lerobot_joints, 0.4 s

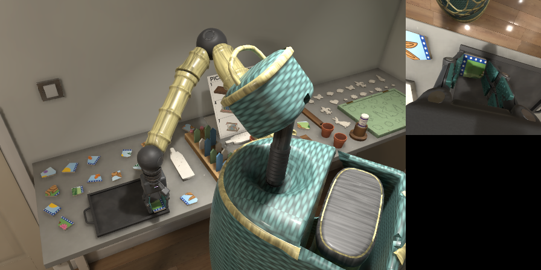R joints 117 34 53 136 92 60 -49, 487 -71 41, 0 -1 -100, 61 80 0, 50. Torso joints 638. Base. Camera -81 582 1057, 38 -68 -63, -87 -48 -1
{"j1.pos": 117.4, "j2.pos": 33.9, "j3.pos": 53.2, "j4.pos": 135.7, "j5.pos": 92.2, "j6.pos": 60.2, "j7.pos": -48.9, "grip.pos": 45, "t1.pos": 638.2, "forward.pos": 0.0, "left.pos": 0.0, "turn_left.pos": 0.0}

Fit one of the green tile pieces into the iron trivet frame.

{"j1.pos": 117.4, "j2.pos": 34.0, "j3.pos": 53.0, "j4.pos": 136.1, "j5.pos": 91.8, "j6.pos": 60.1, "j7.pos": -48.5, "grip.pos": 36, "t1.pos": 638.2, "forward.pos": 0.1, "left.pos": 0.0, "turn_left.pos": 0.0}
